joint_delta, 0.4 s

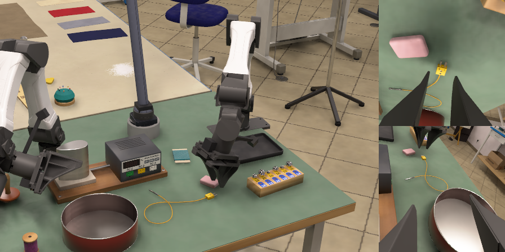R joints -35 15 122 73 21 26, 322 -283 140, 39 87 -31, 85 -20 50, 75. L joints 32 22 95 49 73 -44, 382 74 45, 4 -36 -93, 98 20 -4, 34. Camera 1617 -569 956, -80 36 -48, 39 92 3

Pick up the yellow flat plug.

L500501502493498500500
